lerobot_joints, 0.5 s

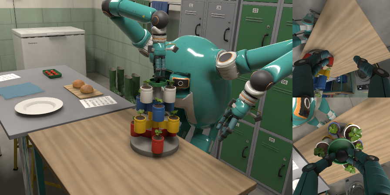R joints 151 44 -89 109 129 -80 40, 339 29 338, 0 0 -100, 63 77 0, 22, tips 0 -20 145, 12 20 147, -12 18 146. L joints 80 124 -70 124 -51 53 35, 379 365 201, 18 -40 -90, 91 42 0, 61, tips 0 40 146, 12 -39 147, -12 -39 147. Torso joints 410. Base. Camera 1285 720 675, -73 -58 -35, -63 78 3
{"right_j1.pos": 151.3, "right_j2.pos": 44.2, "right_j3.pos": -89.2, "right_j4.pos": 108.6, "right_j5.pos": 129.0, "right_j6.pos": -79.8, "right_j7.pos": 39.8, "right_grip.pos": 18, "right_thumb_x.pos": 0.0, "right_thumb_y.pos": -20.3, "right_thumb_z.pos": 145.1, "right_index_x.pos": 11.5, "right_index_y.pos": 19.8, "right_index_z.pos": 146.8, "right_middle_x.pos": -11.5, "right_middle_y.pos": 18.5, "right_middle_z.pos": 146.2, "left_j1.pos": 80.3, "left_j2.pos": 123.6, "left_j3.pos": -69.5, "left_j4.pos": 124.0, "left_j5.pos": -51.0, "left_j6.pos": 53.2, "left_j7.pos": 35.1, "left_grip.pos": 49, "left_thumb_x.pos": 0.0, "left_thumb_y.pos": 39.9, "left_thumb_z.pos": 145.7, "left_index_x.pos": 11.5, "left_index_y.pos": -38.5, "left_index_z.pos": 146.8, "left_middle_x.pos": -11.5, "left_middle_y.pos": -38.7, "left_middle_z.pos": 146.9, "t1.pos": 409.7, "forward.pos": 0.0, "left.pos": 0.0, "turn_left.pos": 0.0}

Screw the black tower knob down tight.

{"right_j1.pos": 151.9, "right_j2.pos": 44.0, "right_j3.pos": -89.8, "right_j4.pos": 108.3, "right_j5.pos": 129.6, "right_j6.pos": -79.7, "right_j7.pos": 60.5, "right_grip.pos": 6, "right_thumb_x.pos": 0.0, "right_thumb_y.pos": -8.9, "right_thumb_z.pos": 140.9, "right_index_x.pos": 11.5, "right_index_y.pos": 9.1, "right_index_z.pos": 143.1, "right_middle_x.pos": -11.5, "right_middle_y.pos": 10.8, "right_middle_z.pos": 143.5, "left_j1.pos": 80.3, "left_j2.pos": 123.6, "left_j3.pos": -69.5, "left_j4.pos": 124.0, "left_j5.pos": -51.0, "left_j6.pos": 53.2, "left_j7.pos": 35.1, "left_grip.pos": 49, "left_thumb_x.pos": 0.0, "left_thumb_y.pos": 40.5, "left_thumb_z.pos": 145.7, "left_index_x.pos": 11.5, "left_index_y.pos": -38.7, "left_index_z.pos": 146.9, "left_middle_x.pos": -11.5, "left_middle_y.pos": -39.5, "left_middle_z.pos": 146.9, "t1.pos": 409.7, "forward.pos": -0.1, "left.pos": 0.0, "turn_left.pos": 0.0}
